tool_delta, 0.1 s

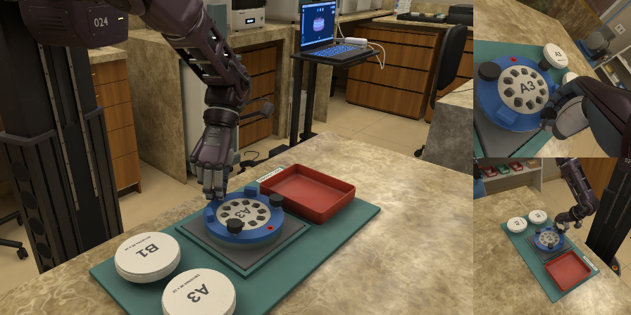R -31 362 580, 1 100 1, -29 2 -96, 15, tips 14 25 104, 19 53 104, 4 52 104, -8 34 52, -17 34 47. Base. Camera 427, 0 45 89, 100 0 0

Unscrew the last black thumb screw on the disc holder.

R500501499500499455485t504539478i498482493m500480490r500500499l500500498 B500500500
